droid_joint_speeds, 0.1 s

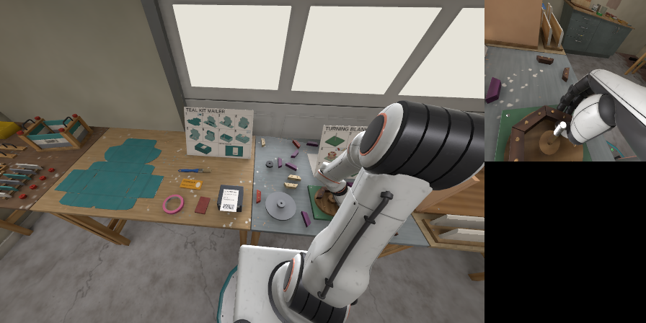R joints 21 19 134 -80 51 151, 416 -296 59, 23 -15 -96, -55 -84 0, 19, tips 21 46 176, 33 86 178, 9 87 178, -14 61 80, -31 59 72. Torso joints 576. Base. Camera 19 162 799, 65 6 -76, 9 -100 0

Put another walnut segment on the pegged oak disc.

[0.00, 0.00, 0.00, 0.00, 0.00, 0.00, 0.84, -0.002, -0.021, 0.000, 0.002, 0.019, 0.000, 0.001, 0.019, -0.001, 0.000, 0.000, 0.000, 0.000, 0.000, 0.000, 0.000, 0.000, 0.000, 0.00]
